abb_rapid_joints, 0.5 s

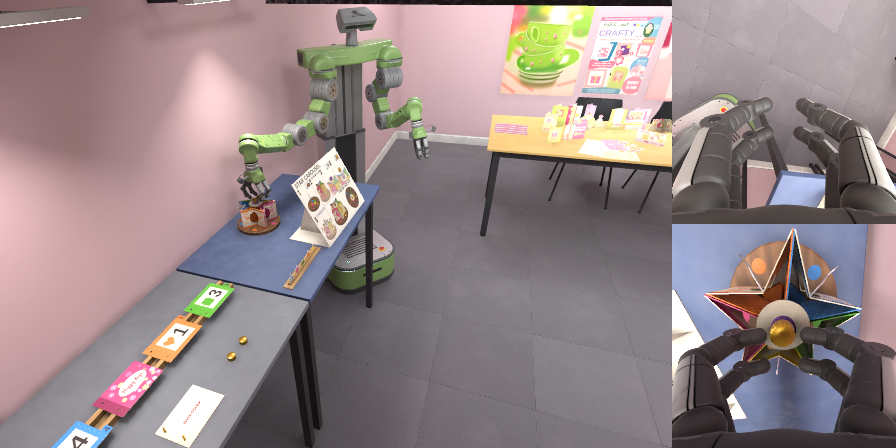R joints 61 32 44 31 129 135 -141, 350 -694 123, 0 0 -100, -87 -49 0, 31, tips 18 -23 131, 18 23 131, -18 23 130, -18 -23 130. L joints -4 -52 77 99 128 133 -74, 407 186 138, 33 2 -94, 84 -46 28, 24, tips 19 20 147, 18 -20 146, -18 -20 146, -18 20 146. Torso joints 728. Base. Camera 1916 -1113 952, -76 39 -53, 48 88 -4
T_ROB_R: MoveAbsJ [61.5,31.6,43.8,31.2,129.5,135.3,-141.5], vmax, fine, tool0;
T_ROB_R: g_MoveTo 30.7;
T_ROB_R: Set_thumb [18.4,-23.4,130.7];
T_ROB_R: Set_index [18.4,23.3,130.7];
T_ROB_R: Set_middle [-18.4,23.2,130.4];
T_ROB_R: Set_ring [-18.4,-22.9,130.4];
T_ROB_L: MoveAbsJ [-3.6,-51.9,77.1,99.1,128.5,133.1,-73.5], vmax, fine, tool0;
T_ROB_L: g_MoveTo 23.9;
T_ROB_L: Set_thumb [18.5,19.8,146.5];
T_ROB_L: Set_index [18.4,-20.0,146.1];
T_ROB_L: Set_middle [-18.4,-20.0,146.3];
T_ROB_L: Set_ring [-18.4,19.6,146.2];
Set_torso [727.9];
Set_base [0.0,0.0,0.0];

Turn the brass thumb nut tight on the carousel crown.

T_ROB_R: MoveAbsJ [62.0,31.6,46.2,27.5,131.0,133.1,-159.6], vmax, fine, tool0;
T_ROB_R: g_MoveTo 28.0;
T_ROB_R: Set_thumb [18.4,-21.4,130.7];
T_ROB_R: Set_index [18.4,20.3,130.7];
T_ROB_R: Set_middle [-18.4,20.2,130.4];
T_ROB_R: Set_ring [-18.4,-19.9,130.4];
T_ROB_L: g_MoveTo 24.4;
T_ROB_L: Set_thumb [18.5,20.1,146.6];
T_ROB_L: Set_index [18.4,-20.3,146.2];
T_ROB_L: Set_middle [-18.4,-20.3,146.4];
T_ROB_L: Set_ring [-18.4,20.0,146.3];
